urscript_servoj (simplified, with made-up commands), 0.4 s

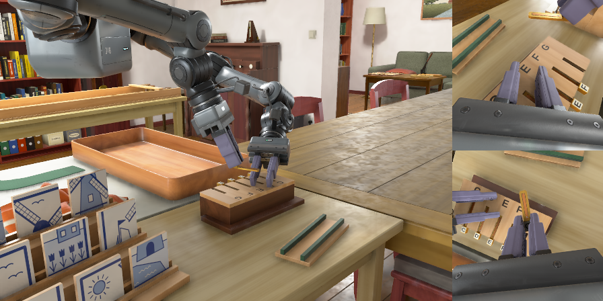R joints 105 67 -117 129 -66 -26 -25, 446 -319 141, 42 -5 -91, -13 -99 0, 11. L joints 58 -6 -72 45 -49 20 -153, 500 -254 76, -16 -88 -45, -98 18 -1, 27. Torso joints 387. Base. Camera 537 -1177 398, -12 96 -26, 99 12 -2
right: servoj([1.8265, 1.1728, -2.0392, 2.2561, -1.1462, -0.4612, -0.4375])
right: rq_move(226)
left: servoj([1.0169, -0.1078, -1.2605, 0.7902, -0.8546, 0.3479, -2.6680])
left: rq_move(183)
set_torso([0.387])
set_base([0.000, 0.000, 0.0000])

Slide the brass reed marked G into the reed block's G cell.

right: servoj([1.7778, 0.7679, -2.1318, 2.4159, -1.4247, -0.6051, 0.5696])
right: rq_move(255)
left: servoj([0.9988, -0.1034, -1.2847, 0.7901, -0.8522, 0.3070, -2.6748])
set_torso([0.388])
set_base([0.000, 0.000, -0.0001])
